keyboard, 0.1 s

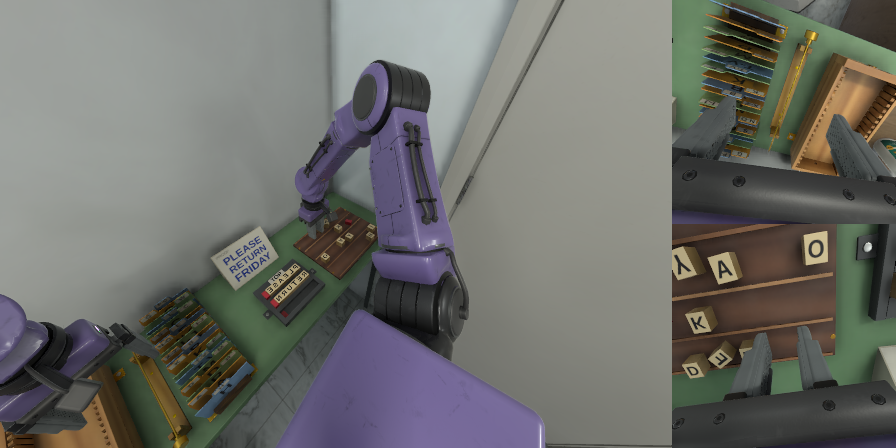R -69 576 521, -1 100 -1, -61 -1 -79, 29. L -345 420 66, 0 100 0, -53 0 -85, 94. Base. Head -58 46. Camera 633, 0 72 69, 100 0 0

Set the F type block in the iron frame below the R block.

R> d8 f2 w17 q6
